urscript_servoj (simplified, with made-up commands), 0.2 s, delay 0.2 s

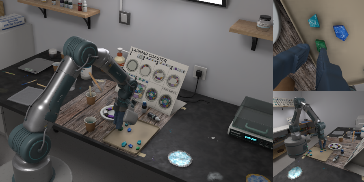R joints 29 34 102 5 51 -158, 491 -231 28, -9 13 -99, -81 -59 0, 19. Torso joints 45. Base. Camera -878 -606 1034, 85 18 -49, 24 -97 5
servoj([0.4984, 0.5996, 1.7856, 0.0890, 0.8973, -2.7582])
rq_move(202)
set_torso([0.045])
set_base([0.000, 0.000, 0.0000])

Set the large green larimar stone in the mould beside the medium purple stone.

servoj([0.5165, 0.5928, 1.8032, 0.0837, 0.8908, -2.7729])
